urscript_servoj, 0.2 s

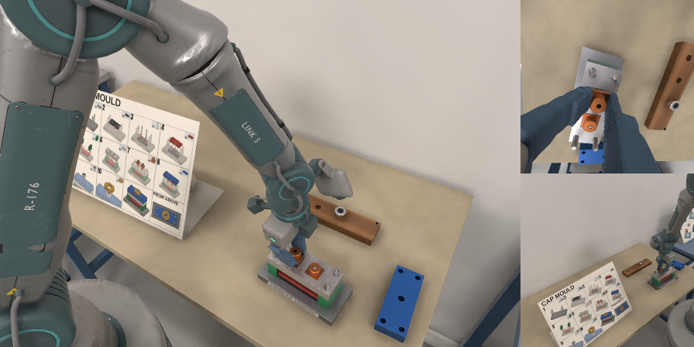R joints 11 25 130 11 18 58, 467 -73 109, 15 3 -99, 97 18 15, 23. Torso joints 246. Base. Camera 138 -391 758, 45 57 -69, 75 -66 -6
servoj([0.1975, 0.4289, 2.2605, 0.1873, 0.3107, 1.0159])
rq_move(191)
set_torso([0.246])
set_base([0.000, 0.000, 0.0000])

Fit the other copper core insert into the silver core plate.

servoj([0.1976, 0.4364, 2.2631, 0.1935, 0.3012, 1.0098])
rq_move(254)
set_base([0.000, 0.000, 0.0002])
